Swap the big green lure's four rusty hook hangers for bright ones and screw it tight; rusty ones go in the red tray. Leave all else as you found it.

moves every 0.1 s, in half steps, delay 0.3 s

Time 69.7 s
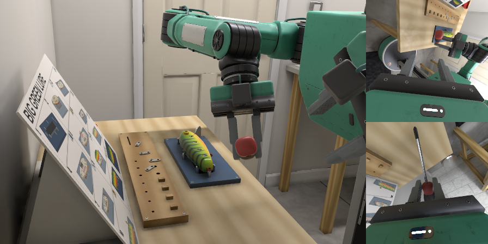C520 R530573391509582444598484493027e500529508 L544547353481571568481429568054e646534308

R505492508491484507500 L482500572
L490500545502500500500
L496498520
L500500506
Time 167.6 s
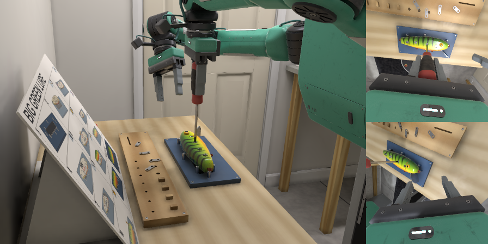C520 R492578495514587453432543559070e529550599 L510563454501600500468500595029e549498368

L504496498500430500500
L504488498500482500500
L504488498498544500500
L504494498498594500500e476536504
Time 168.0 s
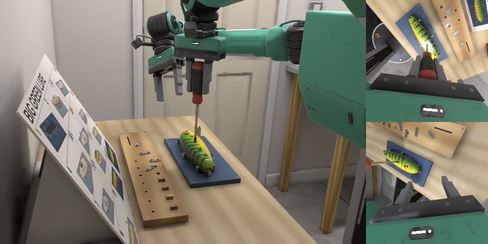C520 R492578495514587453432543559070e529550599 L510563454501600500407500536029e552490370

L504500498500614498500
L504500498500618498500e476544500
L504500498500618500500
L504498498500618500500e478540504
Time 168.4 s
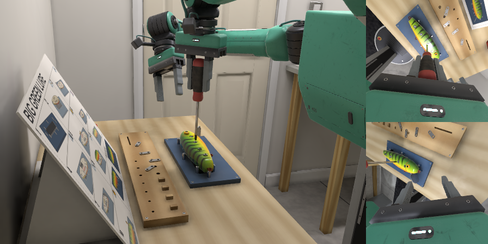C520 R492578495514587453432543559070e529550599 L511561454501600499413501549029e551491370

L502500498500618500500
L502500498500618500500
L504500498500618500500e480540506
L502500498500618500500
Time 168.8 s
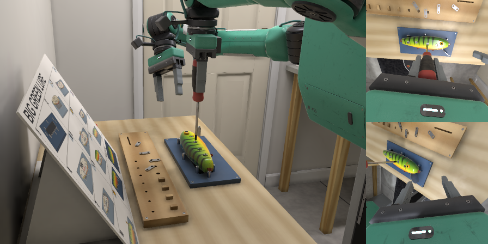C520 R492578495514587453432543559070e529550599 L511561454501600499483501599029e548500367

L502500498500618500500e483534509
L502500498500618500500
L502500498500620500500e485530511
L502500498500620500500
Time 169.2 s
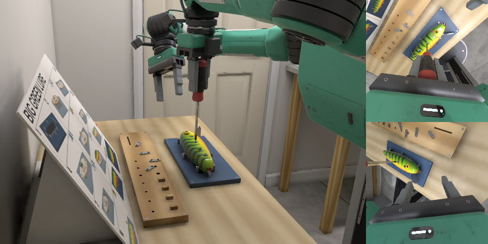C520 R492578495514587453432543559070e529550599 L511561453501600499566500575029e546507366

L502500500500618500500e485528513
L502500500500618500500
L502500500500618500500
L502500500500618502500e489526511
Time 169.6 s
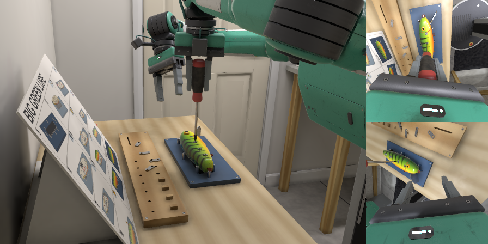C520 R492578495514587453432543559070e529550599 L510561453501600499600499496029e544513366

L504500500500618502500
L504498500500618500500
L504498500500620500500e489524513
L502500500500612500500
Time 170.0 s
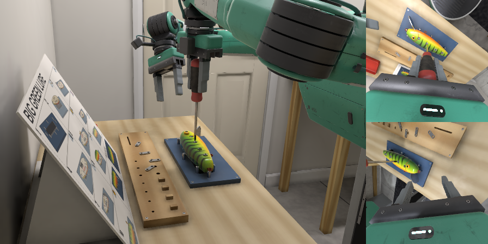C520 R492578495514587453432543559070e529550599 L510562454501600499560499420029e542519366

L504500500500570500500
hold
hold
L504498498500500500500
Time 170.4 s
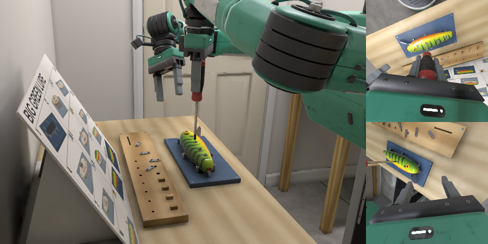C520 R492578495514587453432543559070e529550599 L510561454500600499466500406029e541523367

hold
L502500498
L502504500
L504508500
L504510498
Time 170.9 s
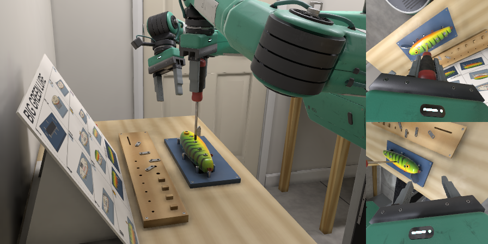C520 R492578495514587453432543559070e529550599 L510561454501600499456500410029e541524367

L504508498500492500500
L504506498500452500500e497496508
L504506498500406500500
L504504496500384500500e499486508
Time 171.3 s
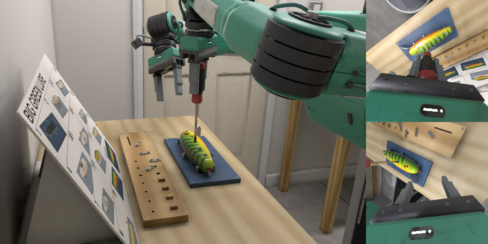C520 R492578495514587453432543559070e529550599 L510563454501600500457500410029e541525367

L504504498500380500500
L504504498500380498500e499484510
L504504498500380498500
L504504498500382500500e499482512
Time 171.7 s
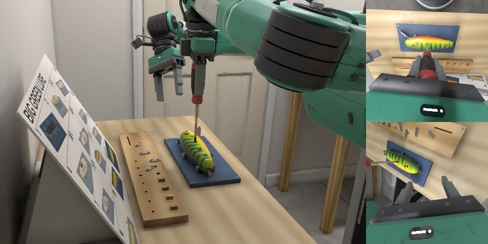C520 R492578495514587453432543559070e529550599 L510563454500600500523500403029e541522366

L504504498500380500500
L504504498500380500500e499482512
L502504498500380500500
L502504498500380500500e499480514
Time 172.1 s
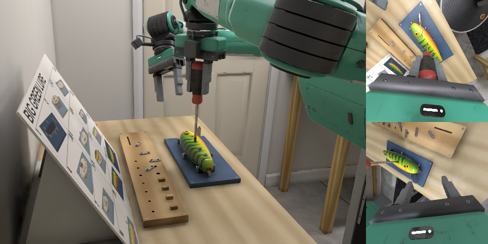C520 R492578495514587453432543559070e529550599 L510563454500600500585500447029e543517366

L502504498500380500500
L504504498500380500500e501476514
L504504498500380500500
L504504498500380500500e501476518
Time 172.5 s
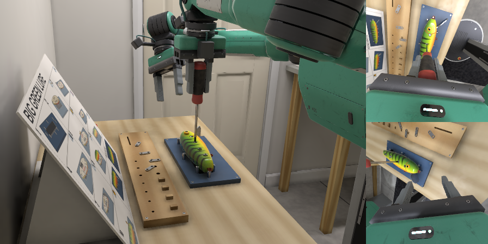C520 R492578495514587453432543559070e529550599 L510563454501600500590500543029e544512366

L502504498500380500500
L502504498498380500500e502472520
L502504498498382500500
L504504498498382500500e504470522
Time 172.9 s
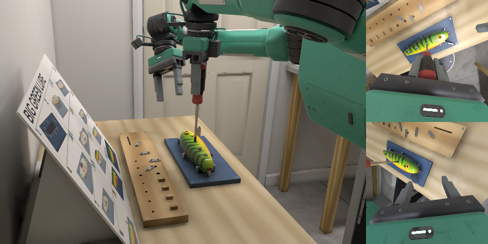C520 R492578495514587453432543559070e529550599 L510563454501600500523500597029e546506366

L504504498500380500500
L504504498498380500500e504468526
L502502498498388500500
L504496498498430500500
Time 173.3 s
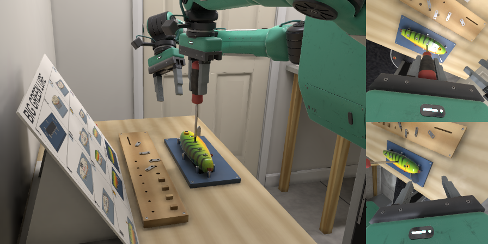C520 R492578495514587453432543559070e529550599 L510563454501600500439501579029e549498368

L504488498500482500500
L504488498500544500500e489514509
L504494498500594500500e480532506
L504500498500616500500
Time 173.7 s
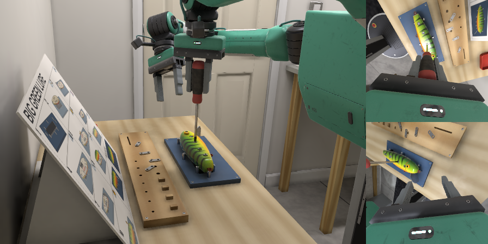C520 R492578495514587453432543559070e529550599 L510562454501600500404501527029e551492370

L502500498500618500500
L504500498500618500500e476542504
L504500498500618500500
L504500498500618500500e481536508
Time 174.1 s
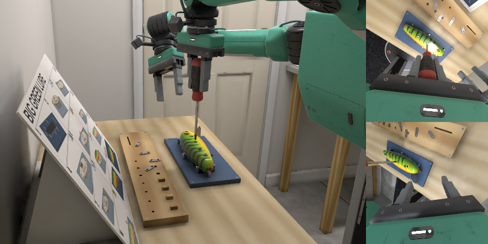C520 R492578495514587453432543559070e529550599 L510561454501600500434501575029e550496368

L504500498500618500500
L502498498500618500500
L502500498500618500500e483534509
L502500498500618500500
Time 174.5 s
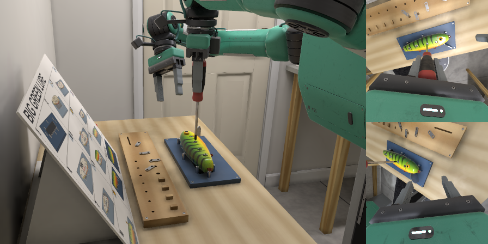C520 R492578495514587453432543559070e529550599 L510561454501600500527500596029e547504367

L504500498500618502500
L504500498500618502500e485530511
L502500500500620500500
L502500500500620500500e485526515
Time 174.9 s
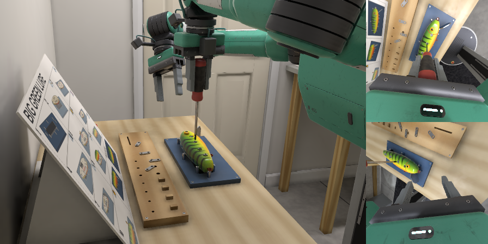C520 R492578495514587453432543559070e529550599 L510561454501600500592499540029e545511366

L502502500500618500500
L504498498500618502500
L504500498500618500500e489528511
L504500500500618500500
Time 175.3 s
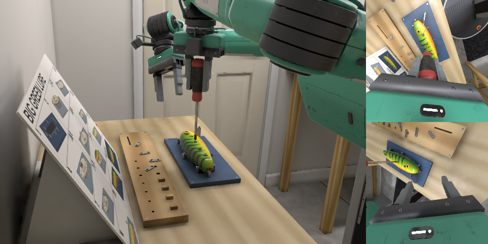C520 R492578495514587453432543559070e529550599 L510561454501600500593499463029e543516366

L502500500500618500500e489520515
L502498500500618502500
L504498500500610500500e495494512
L504500500500570500500e499482510
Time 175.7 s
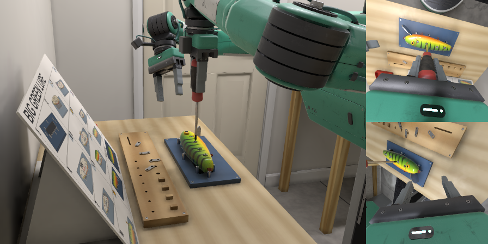C520 R492578495514587453432543559070e529550599 L510561454501600500519500402029e541521366

hold
hold
L502500498500500500500
hold
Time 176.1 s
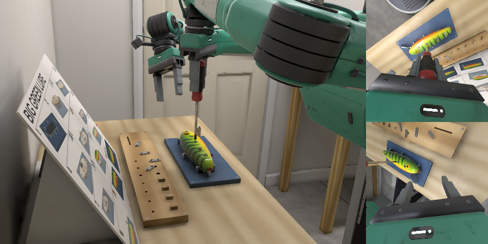C520 R492578495514587453432543559070e529550599 L510561454501600499457500410029e542520367

hold
L506504500
L506508498
L504508498
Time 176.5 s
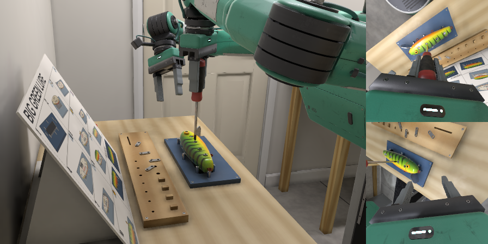C520 R492578495514587453432543559070e529550599 L510561454501600499456500410029e542520367

L502508498500492500500
L504506498500452498500e497496508
L504506496500408498500
L504504496500386500500e499484510
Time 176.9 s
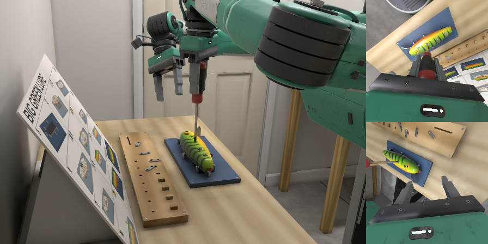C520 R492578495514587453432543559070e529550599 L510563454500600500457500410029e542521366

L504504498498380500500
L504504498498380498500e499480514
L504504498498380498500
L504504498500380500500e499480514
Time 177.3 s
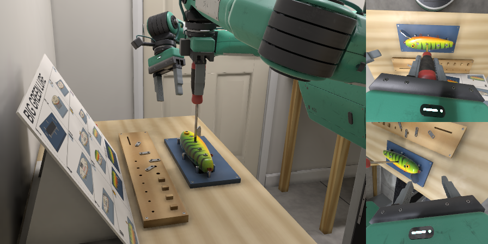C520 R492578495514587453432543559070e529550599 L510563454500600501523500403029e543518365

L504504498498380500500
L504504498500380500500e499478516
L504504498500380500500
L504504498498380500500e501474518
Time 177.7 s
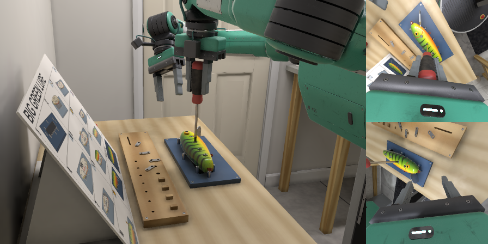C520 R492578495514587453432543559070e529550599 L510563454500600500590500457029e544513365

L504504498498380498500
L504504498498380500500e502472520
L504504498498380500500
L504504498498380500500e502470522
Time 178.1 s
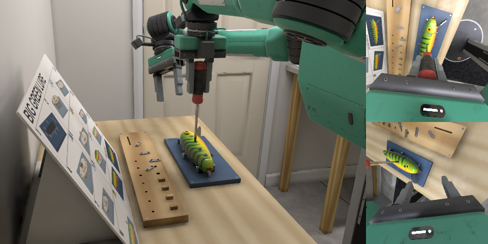C520 R492578495514587453432543559070e529550599 L510563454500600500590500543029e546507366

L504504498498380500500
L504504498498380500500e504468526
L502504496498380500500
L502504496498380500500e506466530
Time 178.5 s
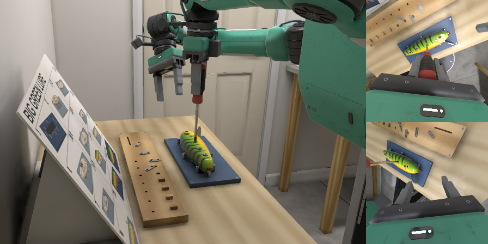C520 R492578495514587453432543559070e529550599 L510563454501600500533500594029e548499367

L504504496498380500500
L504504498498380500500e507464536
L504502498498390500500
L504496498498430500500
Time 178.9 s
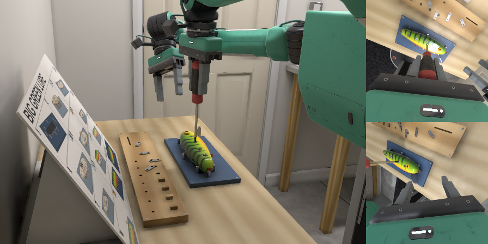C520 R492578495514587453432543559070e529550599 L510563454501600500438500579029e552491370

L504488498498482500500
L504488498498544498500e485516509
L504494498500594500500e474536500
L504500498500614500500
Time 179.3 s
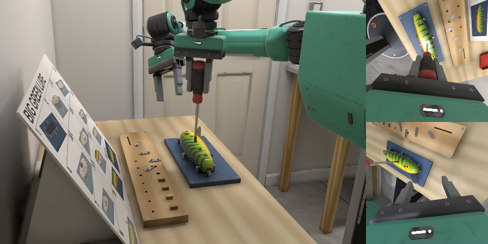C520 R492578495514587453432543559070e529550599 L510562454501600500404501528029e555484373

L504500498500618500500e469550494
L504500498500620500500
L504500498500618500500e474546500
L504500498500618500500
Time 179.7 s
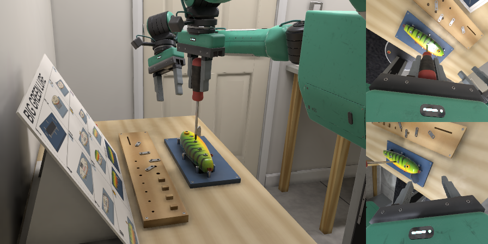C520 R492578495514587453432543559070e529550599 L511561454501600499442501582029e553489371

L502500498500618500500e478542504
L502500498500618500500
L502500498500618500500e479538508
L502500498500618500500
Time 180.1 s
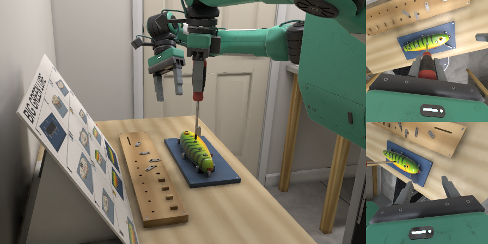C520 R492578495514587453432543559070e529550599 L511561454501600500516500599029e549498368

L502500498500618500500
L504500500500618500500e481538512
L502500500500620500500e485528511
L502500500500620502500
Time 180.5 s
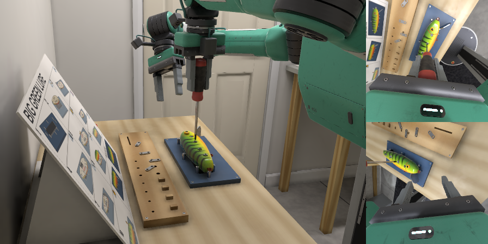C520 R492578495514587453432543559070e529550599 L510561453501600500592499540029e546505366

L502500500500618502500
L504500498500618500500e485530513
L502498498500618500500
L502498500500618500500e487526513
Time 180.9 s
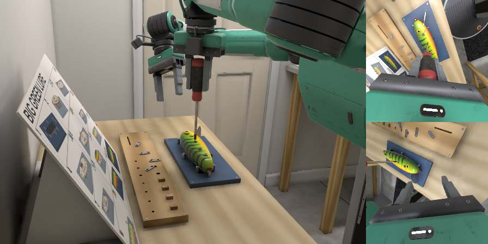C520 R492578495514587453432543559070e529550599 L510561454501600500588499453029e544511366

L504500500500618500500
L504500500500618500500e487526515
L504500500500610500500
L504500500500570500500
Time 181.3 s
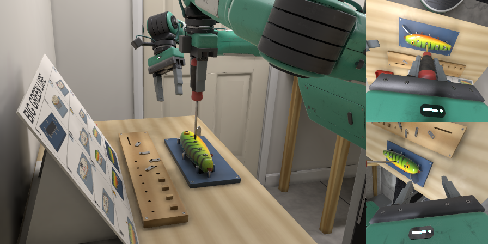C520 R492578495514587453432543559070e529550599 L510561454501600500519499402029e543517366

hold
hold
hold
L504504498500502500500
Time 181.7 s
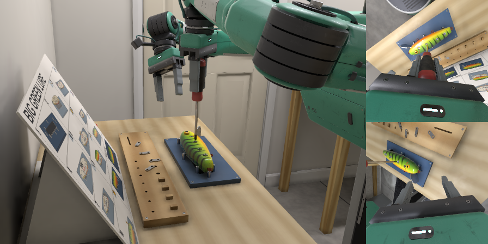C520 R492578495514587453432543559070e529550599 L510561454501600499457500410029e541521367

L504508498
L504510498
L504508498502492502500
L502510498502450500500e497496508
L502510498500406500500e499488508
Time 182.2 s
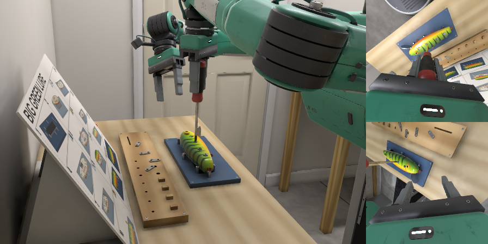C520 R492578495514587453432543559070e529550599 L510562454501600499456500410029e541522367

L502510500500384500500e499488508
L502510498500380500500e499486510
L502510498500378500500e499486510
L502510498500380502500e499486510
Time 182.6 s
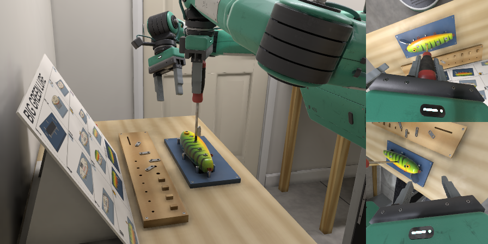C520 R492578495514587453432543559070e529550599 L510562454501600500490500401029e542520366

L502510498498380502500e499484512
L502510496498380500500e499482514
L502510496498378500500e499482514
L502510496498378500500e499480514
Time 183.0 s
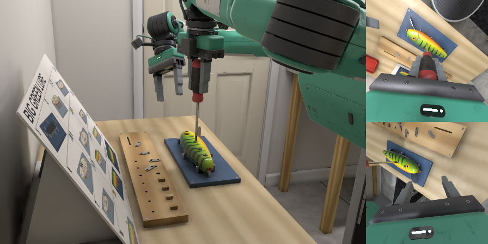C520 R492578495514587453432543559070e529550599 L511562454501600500571500429029e543515366

L502510496498380500500e499478516
L502510496498380500500e499478518
L502510496498380500500e500476520
L504510496498380500500e500474522
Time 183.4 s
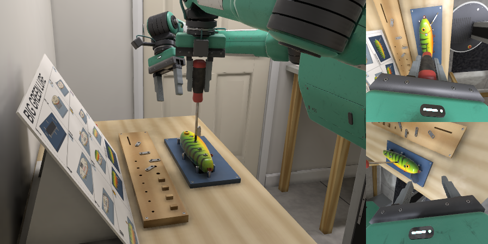C520 R492578495514587453432543559070e529550599 L510562454501600500599499511029e545510366

L504510496498380500500e500474522
L504510496498378498500e500474524
L504510496498378498500e502472526
L504510498498380498500e502472528
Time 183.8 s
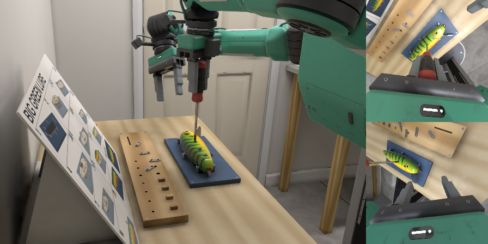C520 R492578495514587453432543559070e529550599 L510562454501600501554499584029e547503366

L504510498498380498500e502472530
L504510496498380498500e502470530
L504510496498380498500e503470532
L504508496498388498500e503470534
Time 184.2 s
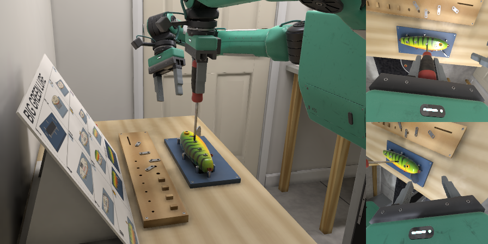C520 R492578495514587453432543559070e529550599 L510562454500600501468499595029e550495368

L504502498498428498500
L506494498498480498500
L504492498500544500500
L504494498500594500500e476538498
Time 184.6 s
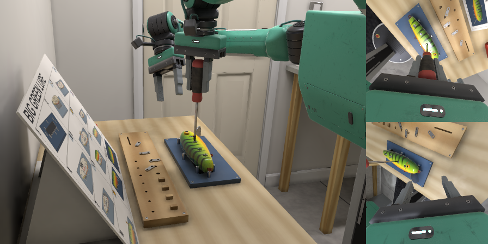C520 R492578495514587453432543559070e529550599 L510562454500600501407500537029e554487371

L504500498500614500500
L502500498500618500500e472548498
L504500498500618500500
L504500498500618500500e476544502
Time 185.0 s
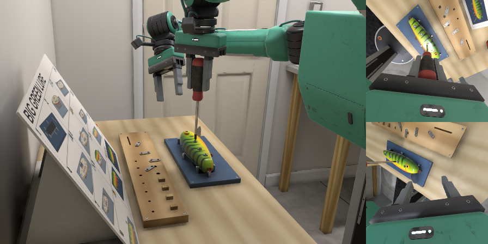C520 R492578495514587453432543559070e529550599 L510561454501600500419501558029e553489371

L504500498500620500500
L502500498500618500500e478540506
L502500498500618500500
L502500500500618500500e479540508
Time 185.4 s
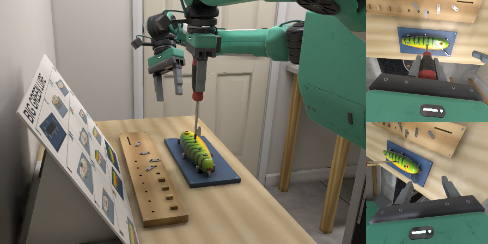C520 R492578495514587453432543559070e529550599 L511561454501600500494501600029e549497368

L504500498500620500500
L504500498500620500500e483534509
L502500498500618502500
L502500500500618502500e483530513
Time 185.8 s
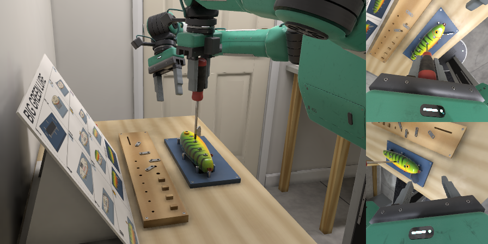C520 R492578495514587453432543559070e529550599 L510561454501600500574500567029e546505366

L502500500500618500500
L504500500500618500500
L504500500500618500500e487526513
L504500500500620500500
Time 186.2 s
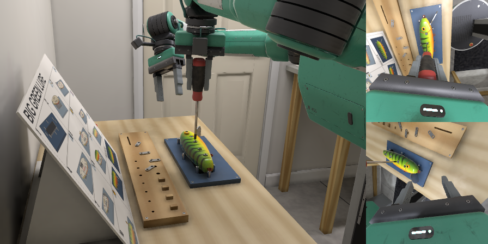C520 R492578495514587453432543559070e529550599 L510561453500600500600500496029e544511366

L502498500500618502500
L502500498500618502500e487524515
L504500498500618500500
L504500500500610500500
